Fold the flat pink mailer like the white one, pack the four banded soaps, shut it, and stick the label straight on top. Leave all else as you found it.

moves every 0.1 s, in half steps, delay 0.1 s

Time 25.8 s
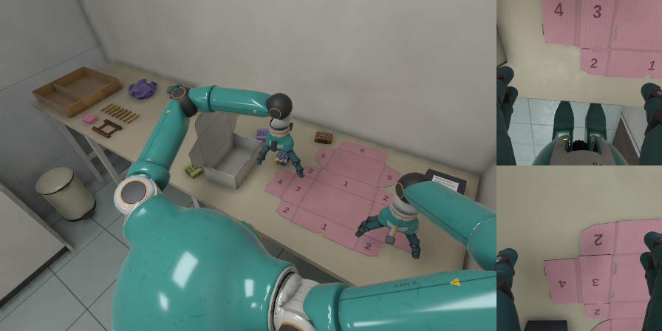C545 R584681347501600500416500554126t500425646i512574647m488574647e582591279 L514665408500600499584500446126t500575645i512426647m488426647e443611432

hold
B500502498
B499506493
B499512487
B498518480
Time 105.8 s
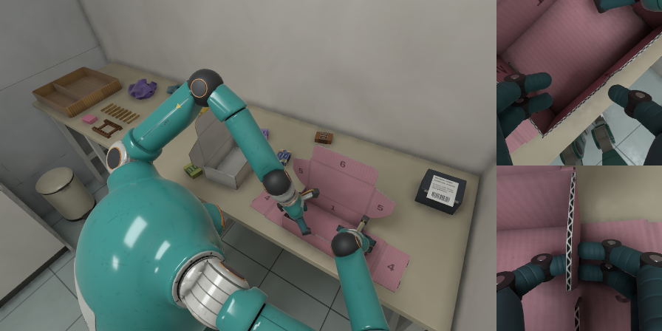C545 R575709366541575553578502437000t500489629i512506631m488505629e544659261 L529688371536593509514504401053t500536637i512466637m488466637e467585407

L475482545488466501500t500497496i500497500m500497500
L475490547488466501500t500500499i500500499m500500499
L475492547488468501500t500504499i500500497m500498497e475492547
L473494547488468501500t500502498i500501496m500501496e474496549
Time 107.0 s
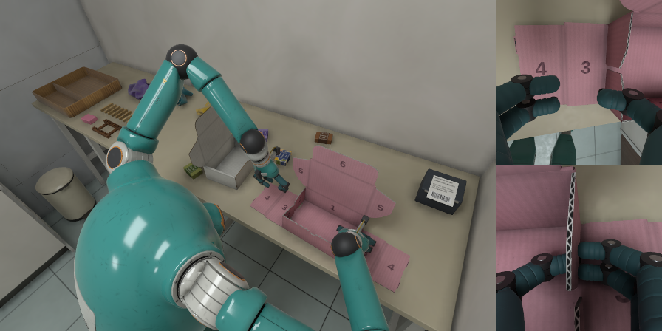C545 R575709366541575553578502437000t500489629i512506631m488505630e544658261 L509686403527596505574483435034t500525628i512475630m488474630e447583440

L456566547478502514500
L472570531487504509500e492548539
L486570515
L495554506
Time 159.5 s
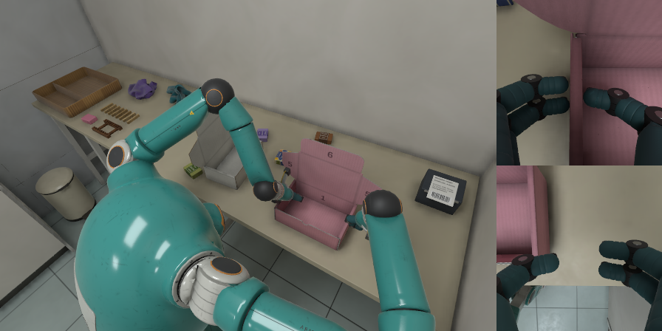C545 R573676351519594529584500446037t500472630i512526630m488526630e546629262 L523702409538577552580500441016t500514629i512481629m488482630e473596411

Lt500507501i500497501
hold
Lt500501499
hold
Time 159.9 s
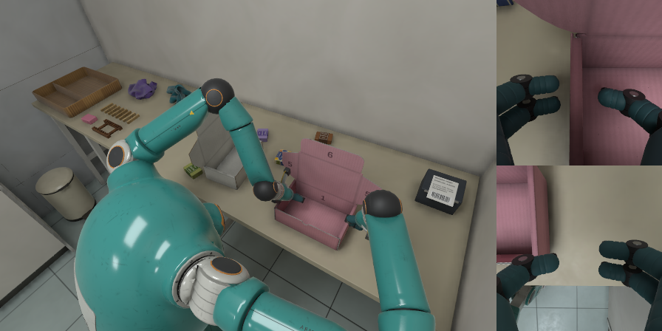C545 R573676351519594529584500446037t500472630i512526630m488526630e546629262 L523702409538577552580500441036t500527630i512474630m488474630e473596411

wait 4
L496486496498500502500
L491460487494500503500e477462503
L486438482489500507500e465448508
L480430482487500511500
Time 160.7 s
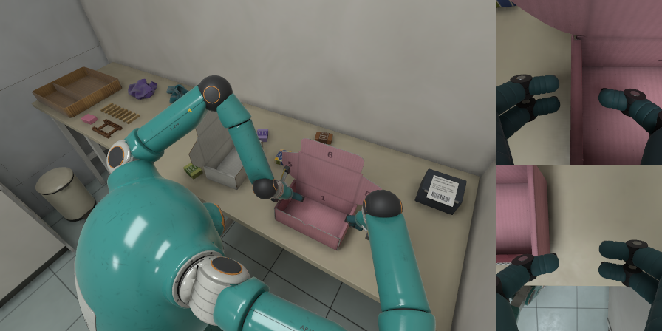C545 R573676351519594529584500446037t500472630i512526630m488526630e546629262 L522698408537578550580500441036t500527629i512474630m488474630e471592411

L474434485483500512500
R500498500 L469440492478500516500
L464450500476500517500
L462454502474500519500
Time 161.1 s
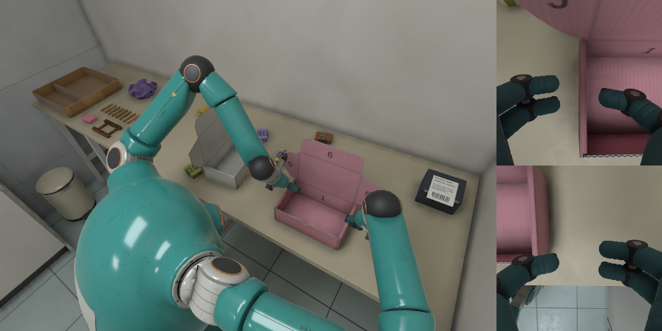C545 R573676351519594529584500446037t500472630i512526630m488526630e546629262 L516684404529587540580500440036t500527629i512474630m488474630e460582419

L472466501480500514500
L488484501491500507500
hold
hold
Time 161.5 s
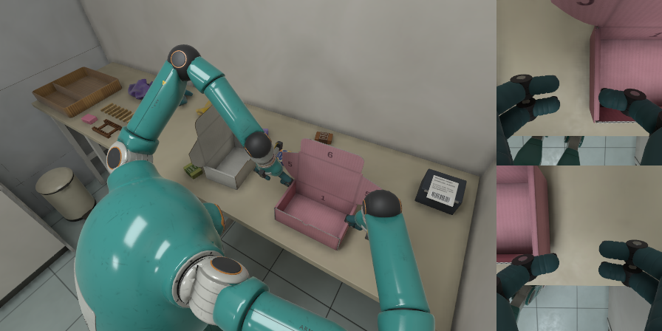C545 R573676351519594529584500446037t500472630i512526630m488526630e546629262 L510677404521594527580500440036t500527629i512474630m488474630e452579429

hold
Lt500502503i500498503m500498503
Lt500511510i500488511m500488511
Lt500527517i500471517m500471517
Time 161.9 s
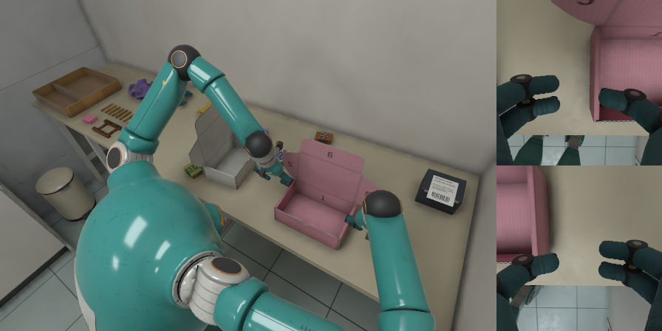C545 R573676351519594529584500446037t500472630i512526630m488526630e546629262 L510677404520594527580500440037t500527630i512473631m488474631e452579429

Lt500538513i500464513m500464513
Lt500535506i500470506m500469506
hold
Lt500510499i500489499m500489499
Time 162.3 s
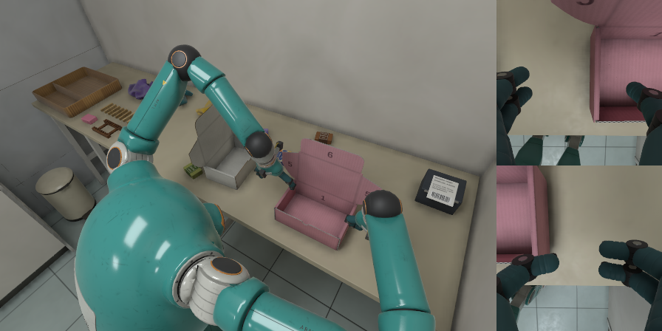C545 R573676351519594529584500446037t500472630i512526630m488526630e546629262 L510677404520594527580500440111t500565647i512437648m488437648e452579429

Li500494499
Lm500497499
Rt500499501i500502502m500502502
Rt500491509i500512511m500512511
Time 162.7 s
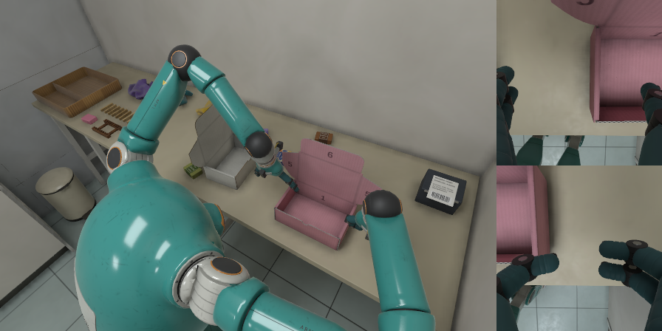C545 R573676351519594529584500446037t500472630i512526630m488526630e546629262 L510677404520594527580500440126t500575646i512426647m488426647e452579429

Rt500474516i500529516m500529516
Rt500462514i500536514m500536514
Rt500465506i500531506m500531506
Ri500517501m500517501
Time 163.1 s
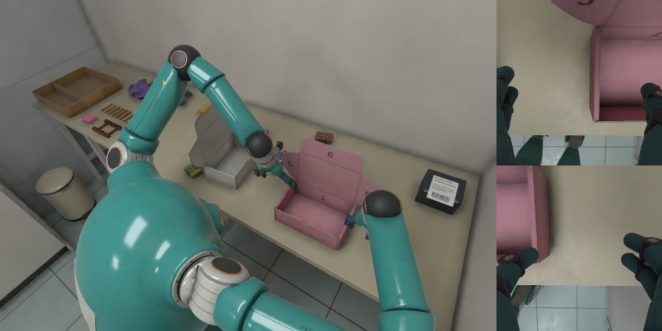C545 R573676351519594529584500446088t500448646i512553646m488553647e546629262 L510677404520594527580500440126t500575646i512426647m488426647e452579429

Rt500489499i500511499m500510499
hold
Rm500503499
R495484509502502498500t500511500i500491500m500491500 L492494517499500494500t500492500i500508500m500508500
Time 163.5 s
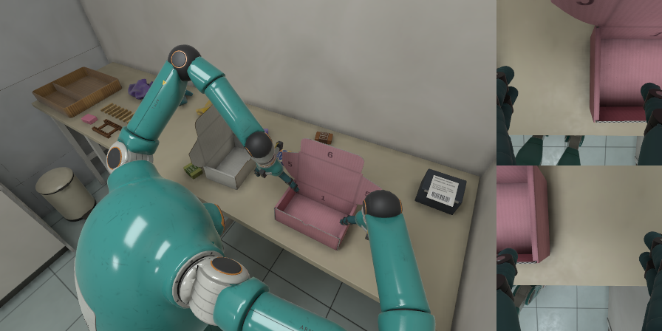C545 R573676351519594529584500446126t500425646i512574647m488573647e546629262 L510677404520594527580500440126t500575646i512426647m488426647e452579429

R487456527509508491500t500512500i500488500m500489500 L477482546500500484500t500488500i500512500m500512500e446492550
R479432544516512486500t500510499i500489499m500489499e508486517 L464470570499500476500t500489500i500511500m500511500e415494575
R474422551518514486500t500507499i500490499m500490499 L459468580497500472500t500491499i500510499m500510499e395508591
R476418552518514486500t500507500i500489500m500489500 L458466584497502472500t500494499i500510499m500511499e383524593
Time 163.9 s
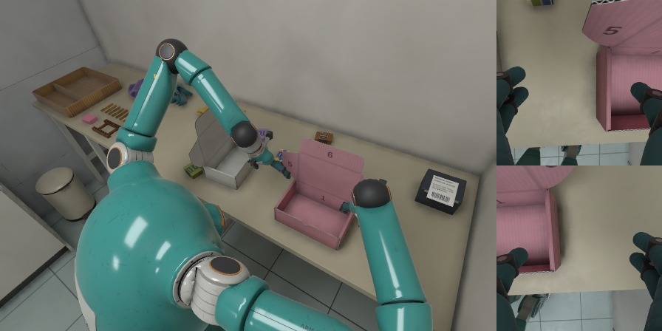C545 R570665357527590535581498441107t500437646i512561647m488561647e547628264 L506672415533591526579488440107t500563646i512438647m488438647e442578439

R478422550518516484500t500506500i500495500m500495500 L460470586499502472500t500495500i500509500m500509500e376530581
R476420552518516484500t500506500i500495500m500495500 L470476589499498476500t500494500i500505500e385530559
R474420551518514484500t500499500i500499500m500499500 L482490591498494482500t500499500e408536544
R476418552520514484500t500502500i500493500m500493500 L504508589499490494500t500494501i500508500m500509500e457530527
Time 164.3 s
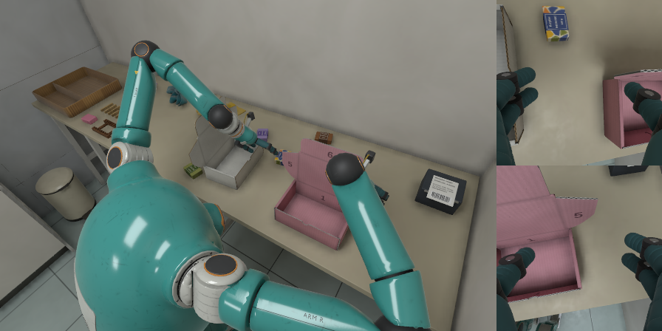C545 R565648369542581542573498432091t500445646i512553647m488553647e551626273 L499666434550583524575472441091t500556646i512448647m488448647e416584457

R478420552520516484500t500502499i500498500m500498500 L529532580499486508500t500498500i500501500m500501500e521518510
R478424550518514484500i500499500 L549548566500484520500t500497500i500502500m500502500
R481428546516512486500t500507500i500496500m500496500 L558558557499484526500i500497500m500496500
R484448534513510491500t500502500i500501500m500501500 L553564546500486522500
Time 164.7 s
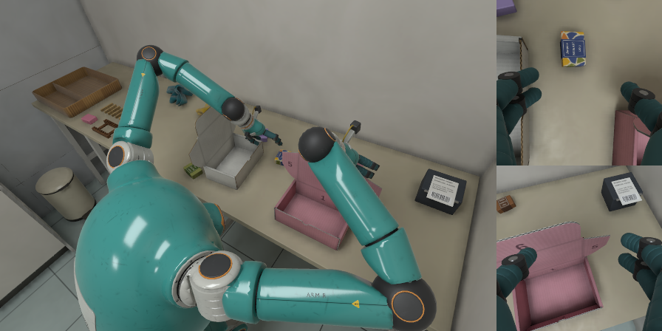C545 R561630380556568547565499424086t500447645i512550647m488550647e555622289 L506674451541587528583478449084t500553646i512451647m488452647e418589460

R492476517507504495500 L540566537500490514500
R498496504 L529570527499494508500e557536498
R500500498500500500500t500499500 L524570523500498502500e546536499
Rm500501500 L516552516
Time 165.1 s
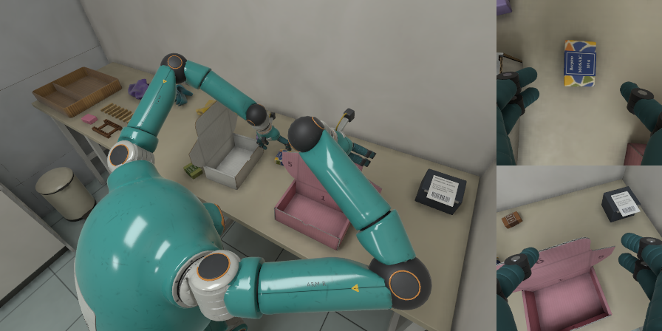C545 R559625383560564548562500422085t500448645i512551647m488550647e556620296 L515689458529591530588486455086t500552646i512449647m488449647e435596459

L505524507
hold
L500500500
L500500500
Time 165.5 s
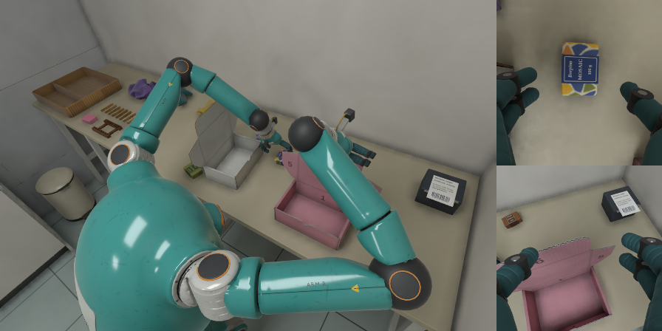C545 R559625383560565548562500422086t500448646i512551647m488551647e556620296 L516694460530590530588486455086t500552646i512449647m488449647e438600459

L506512505t500490500i500508500m500508500
L515534514t500487500i500512500m500512500
L518550518i500512500m500512500
L518552518i500512500m500512500
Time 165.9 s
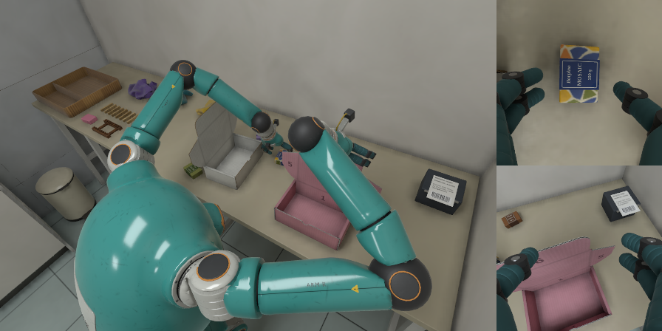C545 R559625383560565548562500422086t500448646i512551647m488551647e556620296 L518698461530590530588486455073t500545646i512455647m488455647e440603459

L513536513t500497500i500512500m500512500
L505516507t500493500i500511500m500511500
Lt500488500i500505500m500505500
L500500498t500499500i500501500m500501500
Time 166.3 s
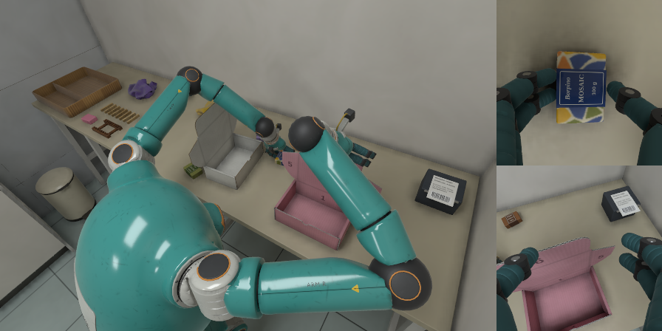C545 R560625383560565548562500422086t500448646i512551647m488551647e556620296 L520706464530590530588486455050t500537646i512470647m488470647e444608460

Lt500498499i500503499m500503499
Lt500494498i500508498m500508498
Lt500490498i500509498m500509498
Lt500491498i500507498
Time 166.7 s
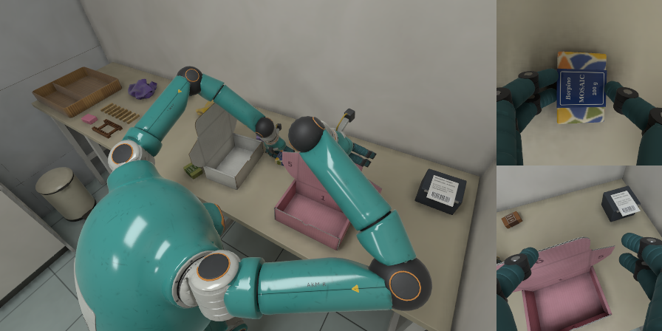C545 R560625383560565548562500422086t500448646i512551647m488551647e556620296 L520706464530590530588486455047t500535646i512471646m488470646e444608460

Lt500489497i500509498m500510498
hold
L496490496t500489498
L489470489t500492499i500507499m500508499
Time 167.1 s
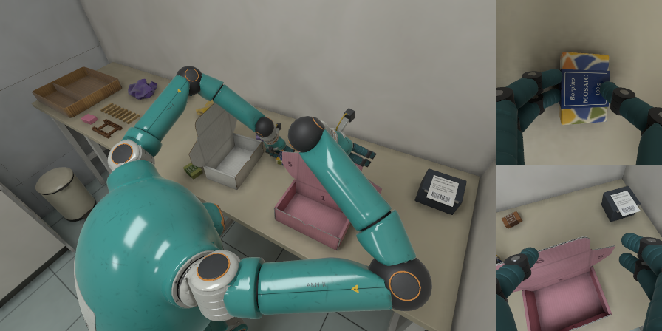C545 R559625383560565548562500422086t500448646i512551647m488551647e556620296 L520705463530590530588486455038t500530644i512475645m488474646e443608460

L484448484t500491499e481460494
L482440480t500490498i500507499m500508499
L480442480i500506499
L482444480t500492498i500505499m500507498
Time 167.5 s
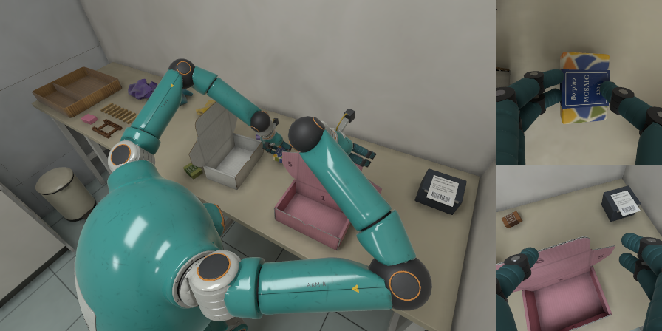C545 R559625383560565548562500422086t500448646i512551647m488551647e556620296 L517694460530590530588486455037t500530645i512476646m488475646e439601459

L487458487t500493499i500504500m500506499
L495480493t500495499i500503500m500505499
Lm500504499
Lt500496499i500502499m500503499
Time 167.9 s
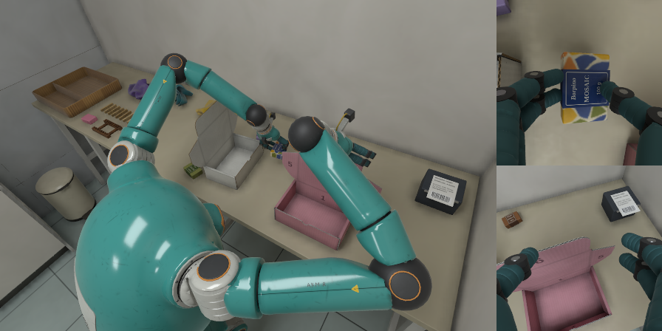C545 R560625383560565548562500422086t500448646i512551647m488551647e556620296 L514687457530590530588486455038t500531645i512476646m488475647e435596459

Lt500497499
L502510504t500498500i500501500m500501500
L507528511500502500500t500499500i500500501m500501500
L509530511t500501500i500498500m500498500
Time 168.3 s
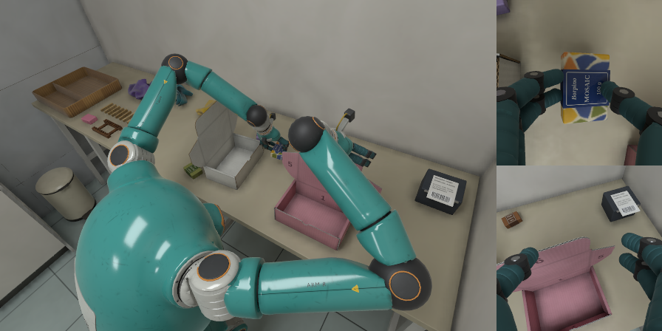C545 R559625383560565548562500422086t500448646i512551647m488551647e556620296 L515689458530590530588486455038t500531645i512476646m488475647e435597459

L505516507t500503500i500497500m500497500
Lt500511500i500487500m500487500
Lt500518500i500479500m500480500
Lt500519500i500477500m500478500
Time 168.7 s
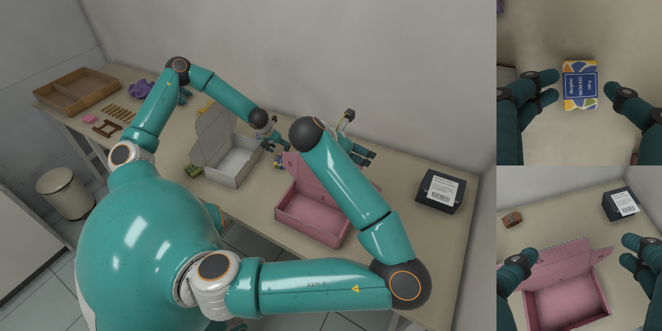C545 R560625383560565548562500422086t500448646i512551647m488551647e556620296 L516692459530590530588486454046t500534645i512472647m488471647e437599459

Lt500512500
hold
hold
hold
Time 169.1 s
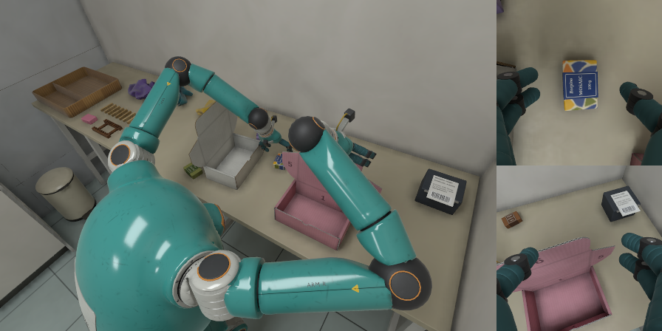C545 R560625383560565548562500422086t500448646i512551647m488551647e556620296 L516692459530590530588486454085t500552645i512449647m488449647e437599459

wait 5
L496508479500496500500
L492514461500492500500
L495510469
hold
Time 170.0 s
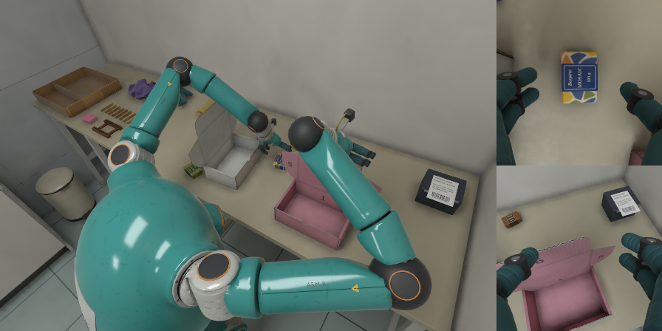C545 R560625383560565547562500422086t500448646i512551647m488551647e556620296 L515694455529590531589486457086t500552645i512449647m488449647e439599458

L500502500500498500500
Le503492494
L500500500
hold
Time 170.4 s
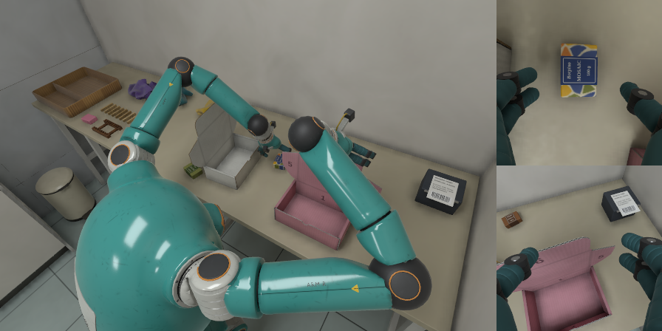C545 R559625383560565547562500422086t500448646i512551647m488551647e556620296 L515694454529590531590486458086t500552645i512449647m488449647e440599457

L502504502t500494500i500504500m500504500
L507524509500500502500t500486500i500512500m500512500
L512546515500498502500i500512500
L516552518t500492500i500512500m500512500
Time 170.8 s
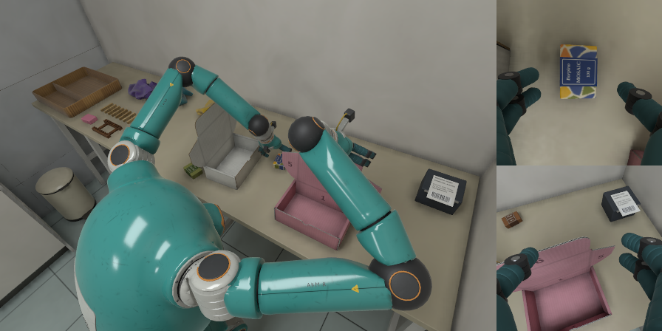C545 R559625383560565548562500422086t500448646i512551647m488551647e556620296 L515696455528591531590486458076t500546646i512453647m488453647e441600457

L514546516i500512500m500512500
L507526509t500493500i500512500m500512500
L502508504t500499500i500501500m500501500
Lt500495499i500501499m500501499
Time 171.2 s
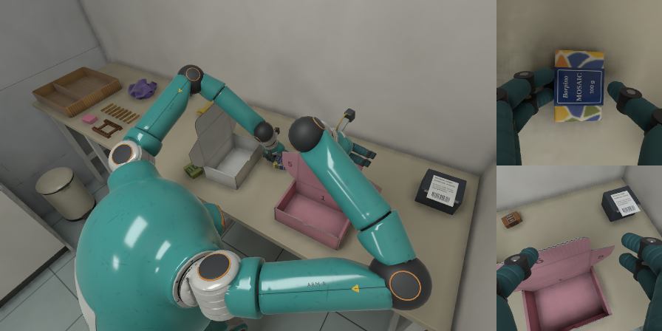C545 R560625383560565547562500422086t500448646i512551647m488551647e556620296 L518706458528591532590487459053t500538646i512468647m488468647e445607458

Lt500490498i500505498m500506498
Lt500487497i500509498m500509498
Lt500489498
Li500508499m500509499
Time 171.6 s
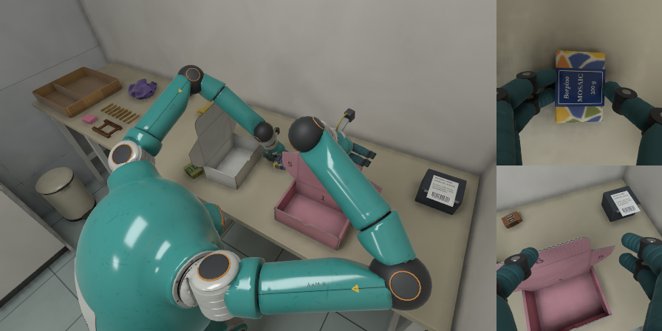C545 R560625383560565548562500422086t500448646i512551647m488551647e556620296 L518705458528591532590487459046t500533645i512470646m488469646e445607458

Li500508499
Lt500491499
L500500498t500492499i500508499m500508499
L493482491t500491499m500508499
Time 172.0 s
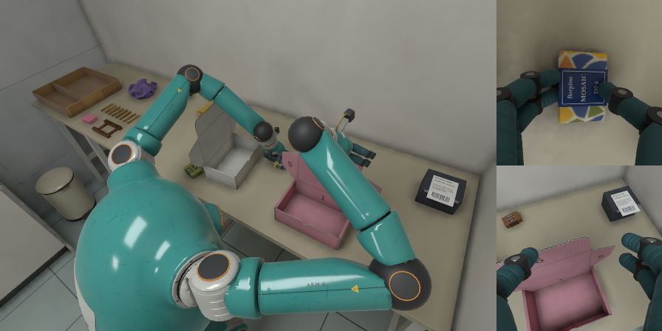C545 R559625383560565548562500422086t500448646i512551647m488551647e556620296 L518705458528591532590486459038t500528644i512473646m488472646e445606458

L488460485m500508499
L484442480
L482440478t500492498i500505499m500506499e477460493
L482444480t500494498i500504499m500505499e477460489
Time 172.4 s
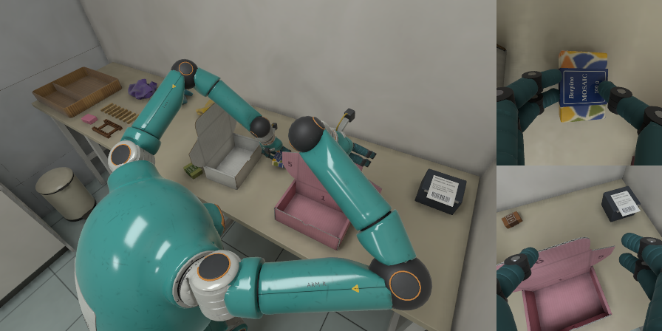C545 R560625383560565548562500422086t500448646i512551647m488551647e556620296 L515696454528591532590487459038t500528645i512474646m488473646e442601458

L486450482t500495499i500502500m500504499e479466492
L489474489t500496499m500503499e486486498
Li500501500e496490496
Lm500502500
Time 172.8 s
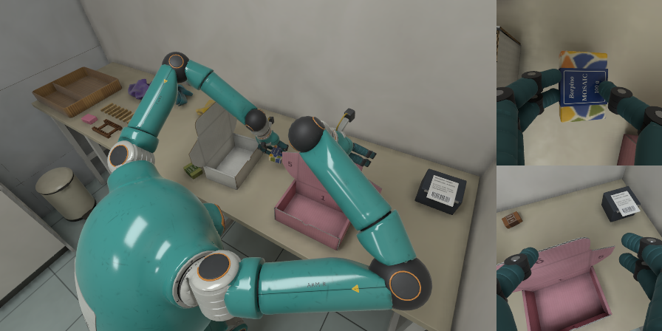C545 R560625383560565548562500422086t500448646i512551647m488551647e556620296 L513687451528591532590487459038t500529645i512474646m488473646e437595457

Lt500497499
L502504502m500502500
L505518507t500499500i500501500m500501500
L509530511500498498500t500501500i500499500m500500499
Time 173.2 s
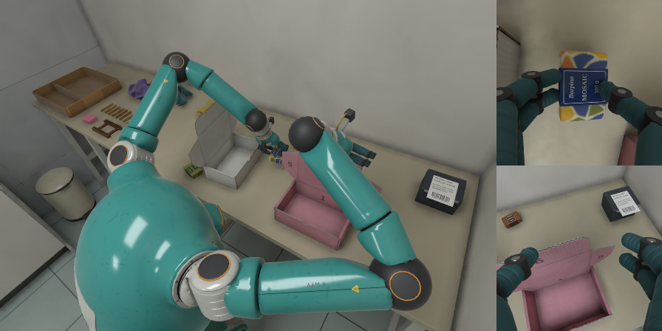C545 R560625383560565548562500422086t500448646i512551647m488551647e556620296 L513688452528591532590487459039t500529645i512474646m488472647e437595456

L507524509t500502500i500498500m500498500
Lt500507500i500492500m500493500
Lt500515500i500484500m500485500
Lt500521500i500478500m500479500
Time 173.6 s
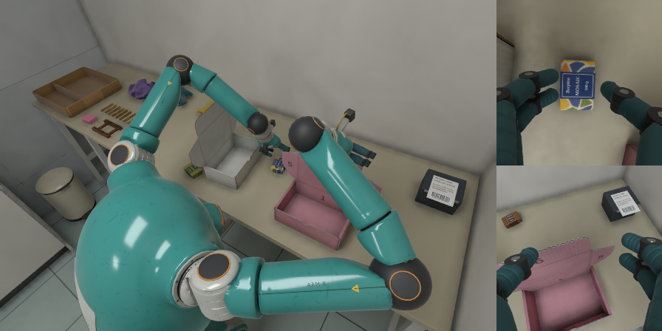C545 R560625383560565547562500422086t500448646i512551647m488551647e556620296 L514692453528590532590486459043t500531645i512471646m488470647e439597457

Lm500483500
hold
hold
hold
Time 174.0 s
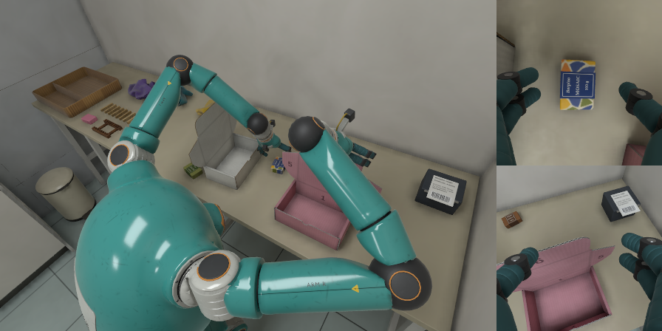C545 R560625383560565548562500422086t500448646i512551647m488551647e556620296 L514692453528590532590486459084t500551645i512450647m488450647e439597457

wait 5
L502508496493500511500t500489500i500509500m500508500
L505518491487500523500t500485500i500512500m500512500
L509526489485500526500t500488500i500512500m500512500
L509530493487500523500i500512500m500512500
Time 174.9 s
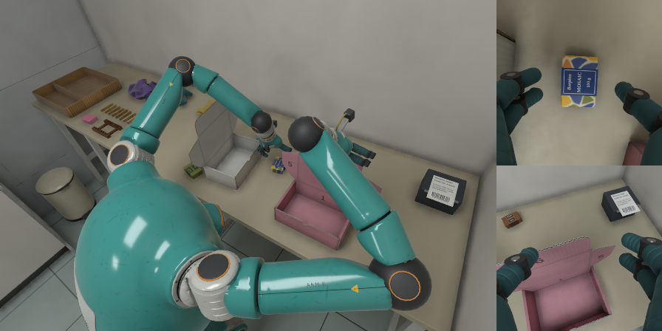C545 R559625383560565547562500422086t500448646i512551647m488551647e556620296 L514694452521594528591492460070t500543645i512456646m488456647e442599456

L506536499492500513500t500492500i500512500m500512500
L504540504t500499500i500501500m500501500
L503542508t500494499i500503499m500503499
L503540510500500500500t500495500i500505500m500505500
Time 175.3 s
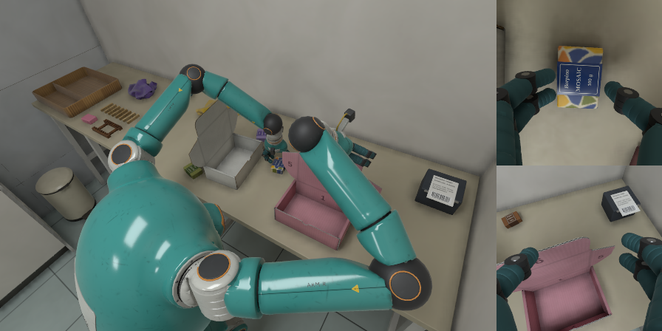C545 R560625383560565547562500422086t500448646i512551647m488551647e556620296 L515702451510597522592500460050t500535645i512468647m488468647e448606456

L501524506i500505500m500505500
L500510502t500499500i500501500m500501500
Lt500494499i500503499m500503499
Lt500489498i500507499m500506499
